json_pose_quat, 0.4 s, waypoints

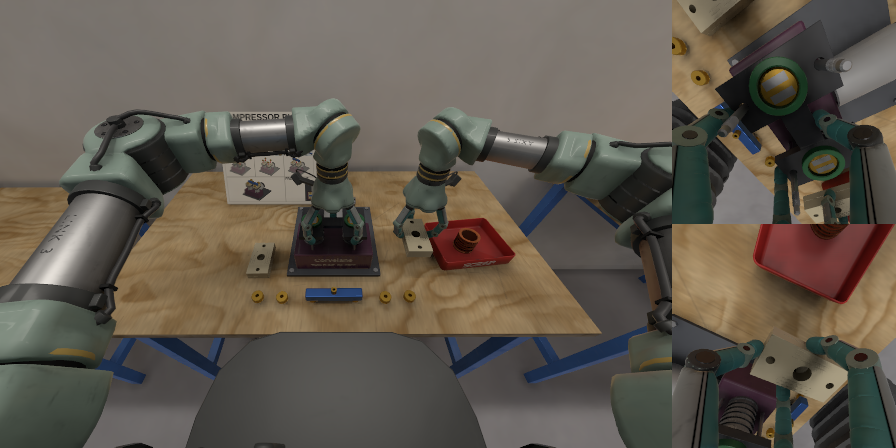R 504 -196 115, 0 0 -100, -100 1 0, 57, tips 0 -34 145, 33 17 146, -33 18 146. L 482 6 135, 1 0 -100, 100 1 1, 92, tips 0 45 150, 49 -33 147, -48 -33 148. Base. Head 0 45. Camera 108 -1 530, 70 0 -71, 0 -100 0
{"right": {"position": [0.504, -0.196, 0.115], "rotation": [0.000, -0.705, 0.709, 0.000], "gripper": 0.057, "thumb": [0.000, -0.034, 0.145], "index": [0.033, 0.017, 0.146], "middle": [-0.033, 0.018, 0.146]}, "left": {"position": [0.482, 0.006, 0.135], "rotation": [0.003, 0.704, 0.710, 0.001], "gripper": 0.092, "thumb": [0.000, 0.045, 0.150], "index": [0.049, -0.033, 0.147], "middle": [-0.048, -0.033, 0.148]}, "base": [0.000, 0.000, 0.000], "head": [0.001, 0.787]}

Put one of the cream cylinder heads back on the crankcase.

{"right": {"position": [0.508, -0.204, 0.211], "rotation": [0.002, -0.704, 0.710, 0.002], "gripper": 0.043, "thumb": [0.000, -0.023, 0.142], "index": [0.012, 0.010, 0.139], "middle": [-0.012, 0.009, 0.140]}, "left": {"position": [0.482, 0.006, 0.136], "rotation": [-0.001, 0.704, 0.710, 0.000], "gripper": 0.077, "thumb": [0.000, 0.028, 0.147], "index": [0.048, -0.025, 0.147], "middle": [-0.044, -0.022, 0.149]}, "head": [0.003, 0.785]}
